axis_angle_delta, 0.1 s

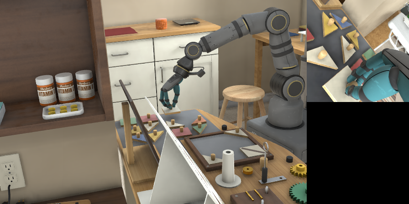R 506 -125 55, 0 0 -100, 100 -6 0, 5, tips 13 30 105, 20 46 106, 5 49 105. Base. Camera 1101 1042 568, -38 -85 -35, -90 43 -7

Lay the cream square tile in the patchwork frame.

position: 0.6 6.9 1.3; rotation: -0.04 -0.04 1.00 0.5; gripper: 0.0; thumb: 0.1 0.7 -0.2; index: -0.1 -0.5 -0.2; middle: 0.0 -0.3 -0.1
base: 0.0 0.0 0.0
